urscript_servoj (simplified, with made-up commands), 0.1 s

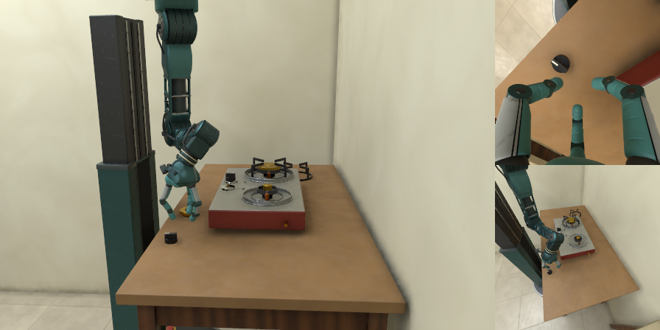R joints 54 -15 119 -41 -108 -92, 139 -200 86, 0 1 -100, 90 44 1, 51, tips 0 -34 153, 29 17 153, -29 17 152. Torso joints 839. Base. Camera 512 -1332 527, -16 96 -24, 99 16 -1
servoj([0.9485, -0.2558, 2.0837, -0.7202, -1.8766, -1.6127])
rq_move(167)
set_thumb([0.000, -0.034, 0.153])
set_index([0.029, 0.017, 0.153])
set_middle([-0.029, 0.017, 0.152])
set_torso([0.839])
set_base([0.000, 0.000, 0.0000])

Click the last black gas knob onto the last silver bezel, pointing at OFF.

servoj([1.0985, -0.2539, 2.0200, -0.7143, -1.8236, -1.5690])
rq_move(166)
set_middle([-0.030, 0.018, 0.153])
